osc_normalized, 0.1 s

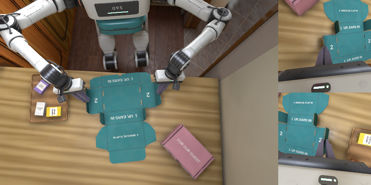R 543 -204 68, 23 24 -94, 2 -97 -24, 9. L 536 174 68, 24 -23 -94, 2 -97 25, 2. Base. Camera 736 45 983, -22 3 -98, 9 100 1

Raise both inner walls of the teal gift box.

[0.003, -0.012, 0.001, 0.000, 0.000, 0.000, 1.00, -0.003, 0.010, -0.002, 0.000, 0.000, 0.000, 1.00, 0.000, 0.000, 0.000]
